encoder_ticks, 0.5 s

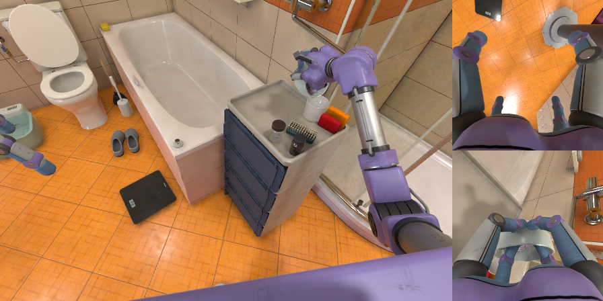R joints 26 27 97 51 -74 91, 795 -404 1085, 86 7 -51, 24 -93 29, 7, tips 0 -15 174, 11 -1 173, -2 12 173, -12 0 172. L joints 24 117 134 -90 109 -87, 329 363 1238, 0 0 -100, 0 -100 0, 195, tips 0 110 179, 110 0 179, 0 -110 179, -110 0 179. Camera 95 -11 1523, 62 -9 -78, -14 -99 0
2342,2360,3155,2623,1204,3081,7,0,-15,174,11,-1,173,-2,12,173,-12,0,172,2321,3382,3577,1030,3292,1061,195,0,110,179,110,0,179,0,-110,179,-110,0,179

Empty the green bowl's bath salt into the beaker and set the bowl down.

2296,2396,3180,2619,1314,3062,0,-2,4,161,-16,5,151,9,-17,149,18,-4,147,2323,3380,3577,1027,3295,1061,195,0,110,179,110,0,179,0,-110,179,-110,0,179
